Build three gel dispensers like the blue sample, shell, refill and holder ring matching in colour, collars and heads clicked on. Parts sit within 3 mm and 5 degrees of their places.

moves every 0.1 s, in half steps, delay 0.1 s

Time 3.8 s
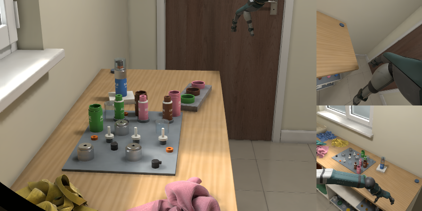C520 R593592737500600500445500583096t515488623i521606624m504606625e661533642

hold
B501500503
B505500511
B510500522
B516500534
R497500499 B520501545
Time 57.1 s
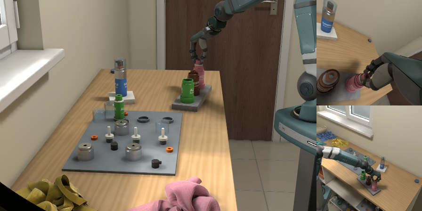C520 R540614690500600500435500576014t515530624i524559626m506560626e615526610

R500514500t502513496i498493497m501493496
hold
Rt502515496
Rt502517495i498492497
Rt502514497i499494498m499494498
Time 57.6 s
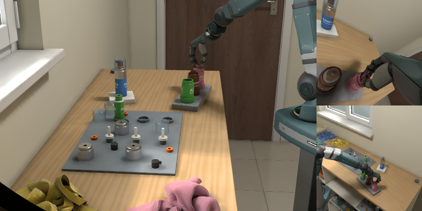C520 R540616690500600500435500576015t515529624i523559625m507560625e615526611

Rt501505499i500498499m500498499
Rt500499500i500501500m500501500
Rt500496500i500503500m500503500
Rt500495500i500505500m500505500
R502502499
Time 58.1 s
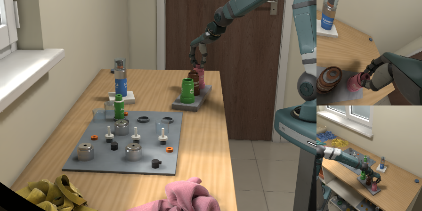C520 R540616690500600500435500576021t515526624i524561625m507563625e615526611

Rt500499500
Rt500501500i500503501
R500498500t500497500i500511501m500506500
R498482501i500512500
R493462498500498500500i500511500
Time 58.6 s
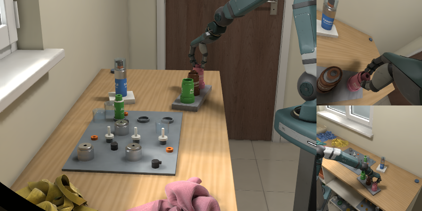C520 R540615690500600500435500576033t515523624i524571626m507570625e615526610

R472452488500492500500i500502500
R447454475500488500500
R423464461500482500500i500497500
R408472450500478500500m499501500
R399480439500476500500
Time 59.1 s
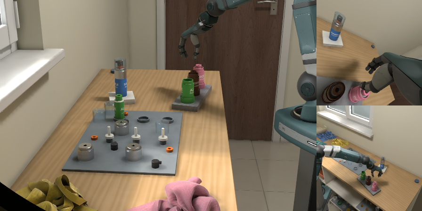C520 R526605683500600500426500567036t515521624i524573625m507572625e612527609

R397488433500478500500
R401492427498478501500
R403496422500478500500
R407498416501478502500
R410502413501478502500
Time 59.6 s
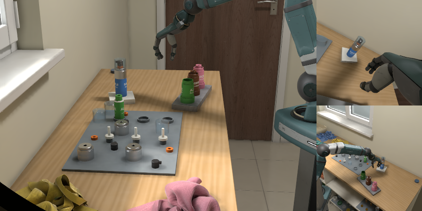C520 R502603666501600500414500551036t515521624i524572625m506573625e602529610

R415502409501478502500
R416506406500478500500
R421506402498478501500
R427510400498480501500
R432512398499480503500
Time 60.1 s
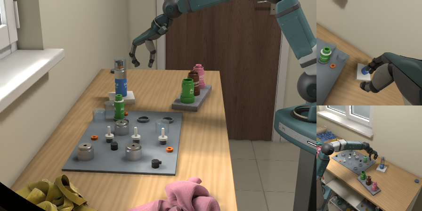C520 R482604643501600500406501533036t515521624i524572625m506573625e592533608

R436514396501480502500
R440518395501480502500
R445522397500480500500
R455528408500484500500
R466532423498486501500
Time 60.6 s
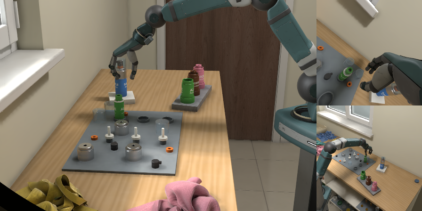C520 R468610618501600500401501516036t515521624i524572625m506573625e582538603

R481532452499492503500
R492530473
R498520490
hold
hold
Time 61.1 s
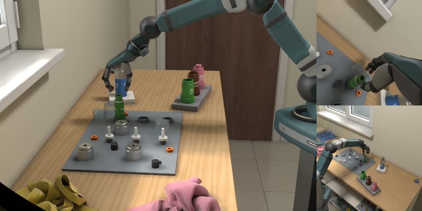C520 R465616612500600500401500513036t515521624i524572625m506573625e579540601

hold
R498514501
R498530501
R500534500
R502526499
R502514499
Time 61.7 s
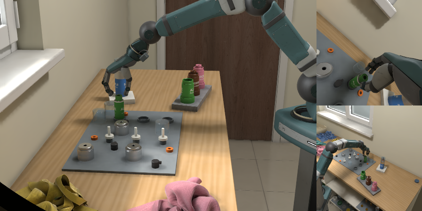C520 R465621612500600500401500513036t515521624i524572625m506573625e577541601

R500506500
hold
Rt500505500i500495500m500495500
hold
Rt500505500i500495500
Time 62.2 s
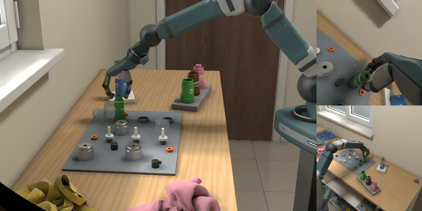C520 R465622612500600500401500513029t515524624i524569625m506569625e577541601

Rt500504500i500495500m500495500
Rt500504500i500495500m500495500
Rt500504500i500495500
Rt500505500i500495500m500495500
Rt500499500i500494500m500495500
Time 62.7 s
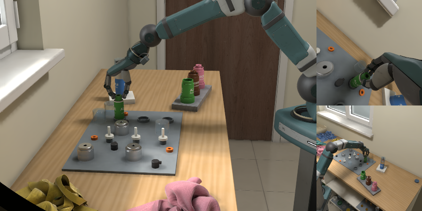C520 R465622612500600500401500513019t515529625i524563626m506563625e577541601

Rt500499500i500500499
Rt501509498i499497499m500498499
Rt502518495i499495498m500497498
Rt502521494i499492498m500495497
R500498500t501514496i499493498m500495497
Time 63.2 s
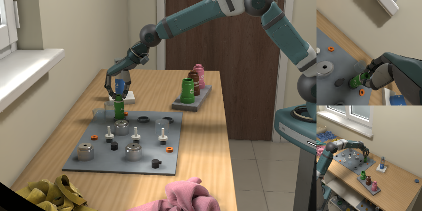C520 R465622612500600500401500513016t515531624i524562626m506562625e577541601

R500480500t501514496i498491497m500493497
R501460502
R514442514500502500500
R531438529500504500500t502516495i499491497m499492497
R550438545500508500500t502518494i499490497
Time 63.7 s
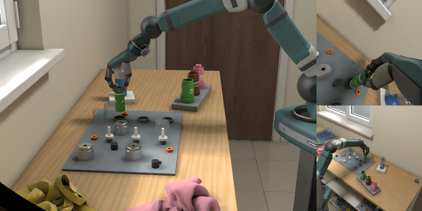C520 R468612614499600500401499514015t515531624i524561625m506562625e582538601

R562442555499512498500t502520493i498489496m499491496
R572446562499514498500i498491497
R577452564500514500500t501519494m500490496
R582456562500514500500
R586460561499516498500
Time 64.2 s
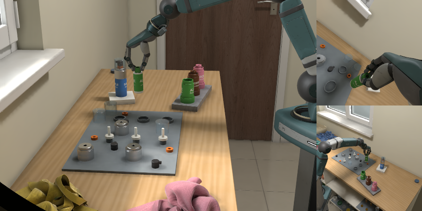C520 R486599629499600500403499526014t515532624i524560625m506562625e599529602

R589464558499516498500
R590466555501516497500
R596470553501516497500
R597474550501516497500
R597482544500516500500
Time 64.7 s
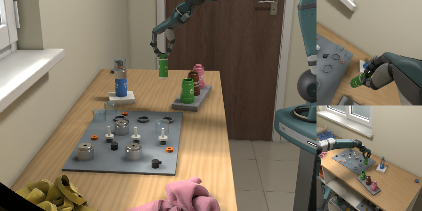C520 R509591641500600500408500539014t515532624i524560625m506562625e617525599

R594488536500516500500
R581502531499514498500
R563514523499510498500
R538524515499506498500
R519526510
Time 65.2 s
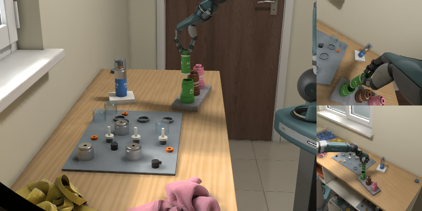C520 R526592647499600500413500549014t515532624i524560625m506562625e630524594

R507518506
hold
R501500502500500500500
hold
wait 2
R500500500
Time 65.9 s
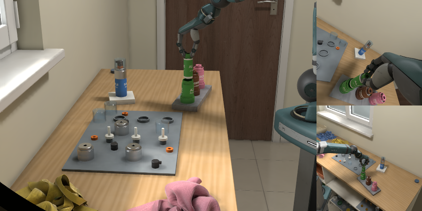C520 R527594648500600500413500550014t515532624i524560625m506562625e629524594

R499504498
R499506498
R499506498
R499506498
R500508500
R500508500t500518494m500490495
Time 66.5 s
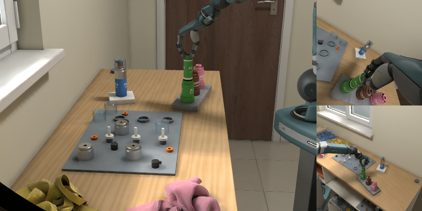C520 R527596648500600500413500549014t515532624i524560625m506562625e629524594

R498508501
R498510501
R500510500
R502508499
hold
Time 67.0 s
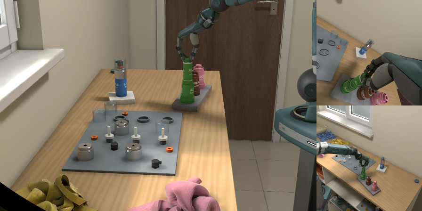C520 R527598648500600500413500549014t515532624i524560625m506562625e628524595

R500500500
hold
hold
R500516500
R502534499
R501550497
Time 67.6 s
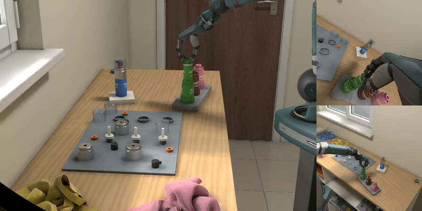C520 R527602648500600500413500549014t515532624i524560625m506562625e628524595

R501554497
R501556497
R500552500
R500540500
R500528500
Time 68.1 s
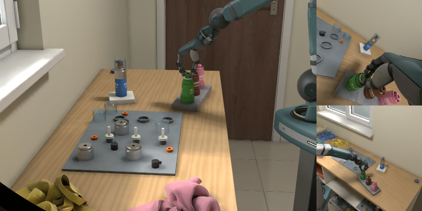C520 R527615647500600500413500549014t515532624i524560625m506562625e623524597

R502514499
R500504500
hold
hold
Rt501514496i499494499m500492497
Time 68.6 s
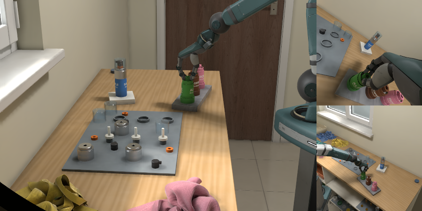C520 R527617647500600500413500549014t514531624i524560625m506562625e623524598

Rt500505499i500498500m500497499
R500502500t500499500i500501500m500501500
Rt500497500i500504500m500503500
Rt500496500i500506500m500505500
hold
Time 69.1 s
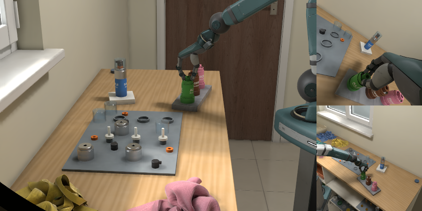C520 R527617647500600500413500549019t514528624i524561625m506565625e623524598

Ri500505500
Ri500504501m500502500
Ri500504501m500502500
Ri500504501
R500498500t501495500i500510501m500506500
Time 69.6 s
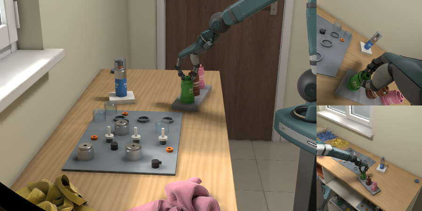C520 R527616647500600500413500549025t514526625i523564625m506568625e623524598

R500482500t501493500i500514500m500507500
R497464497500498500500i500515500
R485456482500494500500i500504500m500502500
R472462462500488500500i500498500
R456472438500480500500
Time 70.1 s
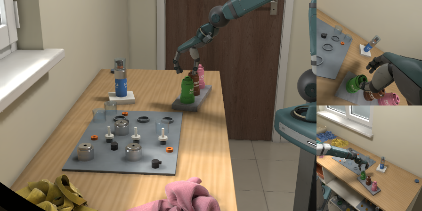C520 R524609644500600500411500546041t515519624i523577625m506575625e625524596

R448484417500476500500
R445496403500474500500
R447502396500474500500
R451508392498474501500
R456512388498474501500
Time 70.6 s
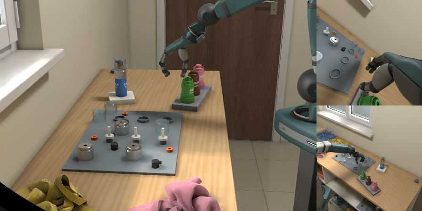C520 R512607621500600500403500525040t515519624i523575625m506575625e621524597

R462516386498474501500
R466518385500474500500
R472520384498474501500
R478524384498474501500
R485528384498474501500
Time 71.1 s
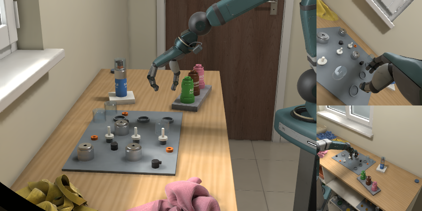C520 R504612594500600501400500502040t515519624i523575625m506575625e614525595

R489530384498476501500
R494534386498476501500
R496538392498478501500
R500542408498482501500
R504542428498486501500
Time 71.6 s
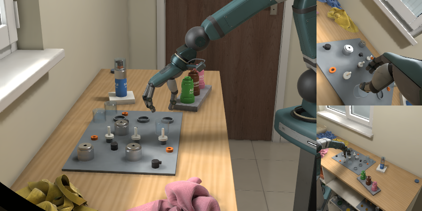C520 R502621569500600500402500482040t515519624i523575625m506575625e607527591

R506540455498490501500
R503534475
R500520489
hold
R502502499500500500500
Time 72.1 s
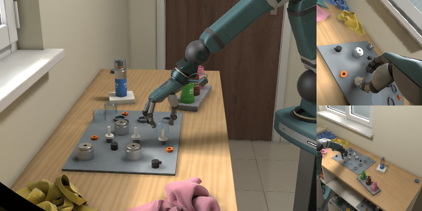C520 R503627563500600500402500478040t515519624i523575625m506575625e603528589

R502500499
R500502500
R500516500
R503534501
R503546501
R501548502
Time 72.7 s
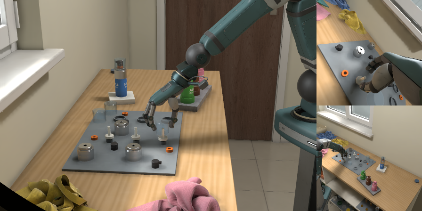C520 R503632563500600500402500478040t515519624i523575625m506575625e600529588

R500542500
R500530500
R500514500
hold
R500500500
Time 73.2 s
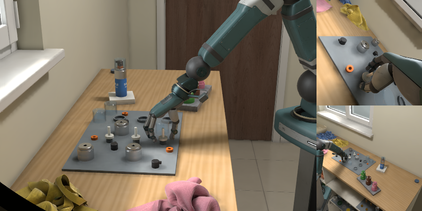C520 R503640563500600500402500478040t515519624i523575625m506575625e596530587

Rt500505500i500496500m500496500
hold
Rt500505500i500496500m500496500
Rt500505500i500496500m500496500
Rt500504500i500496500m500496500
Rt500504500i500496500m500496500
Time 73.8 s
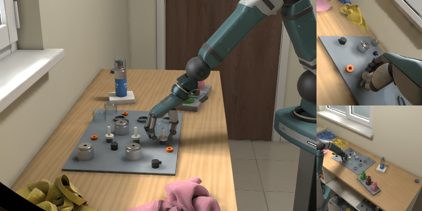C520 R503640563500600500402500478029t515525625i523569625m506569625e596530587

Rt500505500i500496500m500496500
Rt500505500i500496500m500496500
Rt500501500i501500500m500501500
Rt500505498i500498499m500499499
Rt501510497i499496499m500496499
